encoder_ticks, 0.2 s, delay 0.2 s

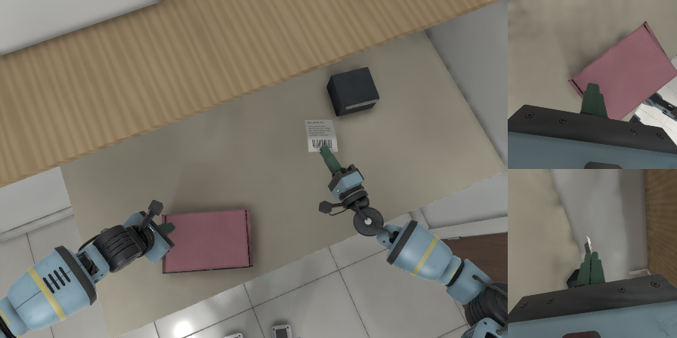R joints 71 56 -73 100 -39 -29 22, 646 -273 167, 96 27 -11, 12 -2 99, 0. L joints 129 40 -124 105 94 -42 5, 528 156 146, 21 -32 -93, -83 -56 0, 0. Torso joints 438. Base. Camera 415 -33 1069, 24 -5 -97, -19 -98 1
2856,2687,1216,3186,1602,1723,2295,0,3517,2503,631,3245,3120,1574,2108,0,438,0,0,2048

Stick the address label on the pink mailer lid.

2851,2630,1146,3341,1667,1525,2172,0,3510,2501,637,3237,3130,1566,2092,0,439,0,0,2048
